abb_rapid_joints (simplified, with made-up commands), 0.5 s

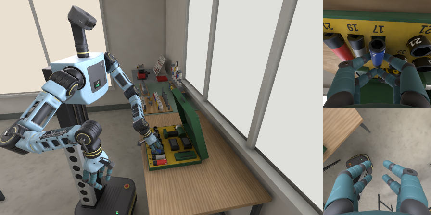R joints -33 51 40 119 61 -105 112, 302 -478 260, 0 0 -100, -34 -94 0, 24, tips 18 -20 131, 19 21 131, -19 20 131, -19 -20 131. L joints 36 2 -82 69 5 -71 8, 465 -34 55, 51 6 -86, -30 95 -11, 19, tips 19 18 130, 19 -17 131, -19 -5 126, -19 5 127. Torso joints 853. Base. Camera 605 -919 812, -12 88 -45, 99 13 -1
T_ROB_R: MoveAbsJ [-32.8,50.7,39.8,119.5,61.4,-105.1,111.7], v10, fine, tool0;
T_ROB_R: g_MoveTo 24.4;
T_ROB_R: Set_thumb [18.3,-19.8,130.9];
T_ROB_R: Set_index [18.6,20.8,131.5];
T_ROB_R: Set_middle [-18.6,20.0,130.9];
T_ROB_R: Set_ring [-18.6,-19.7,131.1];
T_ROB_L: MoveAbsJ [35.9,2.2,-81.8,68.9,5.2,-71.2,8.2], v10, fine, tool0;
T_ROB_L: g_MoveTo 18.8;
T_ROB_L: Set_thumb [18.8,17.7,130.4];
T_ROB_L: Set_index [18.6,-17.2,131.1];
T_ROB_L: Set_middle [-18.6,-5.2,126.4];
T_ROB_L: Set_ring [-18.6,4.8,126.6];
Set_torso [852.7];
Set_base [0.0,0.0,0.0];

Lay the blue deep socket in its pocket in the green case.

T_ROB_R: g_MoveTo 24.2;
T_ROB_R: Set_index [18.6,20.9,131.4];
T_ROB_R: Set_middle [-18.6,19.7,131.1];
T_ROB_R: Set_ring [-18.6,-19.8,131.2];
T_ROB_L: MoveAbsJ [36.0,1.8,-81.6,67.4,5.5,-70.0,7.7], v20, fine, tool0;
T_ROB_L: g_MoveTo 4.1;
T_ROB_L: Set_thumb [18.7,-7.1,118.5];
T_ROB_L: Set_index [18.6,20.7,108.1];
T_ROB_L: Set_middle [-18.6,17.7,111.4];
T_ROB_L: Set_ring [-18.6,-17.5,112.1];
